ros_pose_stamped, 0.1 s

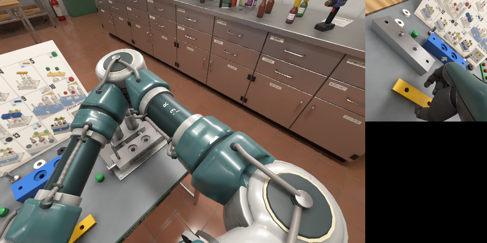R 339 88 890, -1 1 -100, 100 -1 -1, 25, tips 15 19 125, 15 75 125, 6 44 75, -10 40 66, -21 39 60. Base. Head -47 49. Camera 107 -58 1347, 45 -48 -75, -73 -69 0
pose: {position: {x: 0.3391, y: 0.0878, z: 0.8902}, orientation: {x: -0.710, y: -0.704, z: 0.002, w: 0.008}}
gripper: {position: 0.0253}
thumb: {thumb_x: 0.0150, thumb_y: 0.0190, thumb_z: 0.1245}
index: {index_x: 0.0154, index_y: 0.0750, index_z: 0.1253}
middle: {middle_x: 0.0061, middle_y: 0.0436, middle_z: 0.0745}
ring: {ring_x: -0.0098, ring_y: 0.0402, ring_z: 0.0662}
little: {little_x: -0.0213, little_y: 0.0392, little_z: 0.0598}
base: {forward: 0.0000, left: 0.0000, turn_left: 0.000}
head: {pan: -0.815, tilt: 0.847}

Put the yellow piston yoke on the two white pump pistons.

pose: {position: {x: 0.3398, y: 0.0882, z: 0.8752}, orientation: {x: -0.707, y: -0.707, z: 0.001, w: 0.008}}
gripper: {position: 0.0237}
thumb: {thumb_x: 0.0150, thumb_y: 0.0196, thumb_z: 0.1245}
index: {index_x: 0.0154, index_y: 0.0741, index_z: 0.1253}
middle: {middle_x: 0.0061, middle_y: 0.0436, middle_z: 0.0736}
ring: {ring_x: -0.0099, ring_y: 0.0402, ring_z: 0.0657}
little: {little_x: -0.0214, little_y: 0.0392, little_z: 0.0593}
